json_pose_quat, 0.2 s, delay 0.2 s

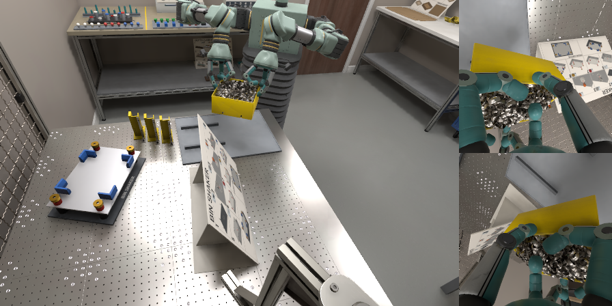R 644 -161 270, 43 8 -90, -52 84 -17, 13, tips 0 -6 150, 17 10 108, -16 10 108. L 647 2 271, 43 -8 -90, 53 83 18, 12, tips 0 3 148, 17 -9 108, -16 -10 108. Base. Camera 1522 77 767, -71 -14 -69, -24 97 6
{"right": {"position": [0.644, -0.161, 0.270], "rotation": [0.222, -0.282, 0.933, -0.026], "gripper": 0.013, "thumb": [0.000, -0.006, 0.150], "index": [0.017, 0.010, 0.108], "middle": [-0.016, 0.010, 0.108]}, "left": {"position": [0.647, 0.002, 0.271], "rotation": [0.222, 0.292, 0.930, 0.028], "gripper": 0.012, "thumb": [0.000, 0.003, 0.148], "index": [0.017, -0.009, 0.108], "middle": [-0.016, -0.010, 0.108]}, "base": [0.000, 0.000, 0.000]}

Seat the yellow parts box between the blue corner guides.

{"right": {"position": [0.643, -0.145, 0.276], "rotation": [0.228, -0.293, 0.928, -0.019], "gripper": 0.025, "thumb": [0.000, 0.024, 0.129], "index": [0.016, 0.010, 0.108]}, "left": {"position": [0.644, -0.008, 0.276], "rotation": [0.228, 0.301, 0.926, 0.020], "gripper": 0.026, "thumb": [0.000, -0.025, 0.128], "middle": [-0.017, -0.010, 0.108]}, "base": [-0.014, -0.064, 0.017]}
